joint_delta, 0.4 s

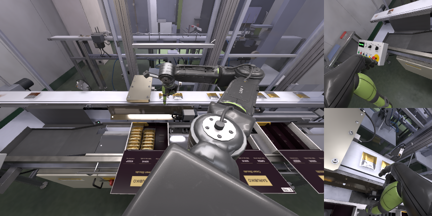R joints 85 99 -86 124 60 -93 96, 324 -501 204, -4 11 -99, 31 -94 -12, 55, tips 15 -1 124, 15 95 125, 6 43 74, -10 40 66, -22 39 59. L joints 83 59 -50 120 72 -100 52, 449 253 360, 0 0 -100, -100 0 0, 96, tips 15 12 123, 21 -106 124, 4 -106 125, -13 -107 122, -28 -104 102. Torso joints 388. Base. Head -56 45. Camera 66 -68 625, 40 -59 -71, -83 -56 0

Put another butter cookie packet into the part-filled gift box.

R468442502379512366748501t500500500i501500500m500500500r500500500l500500500 B500500500 E501500
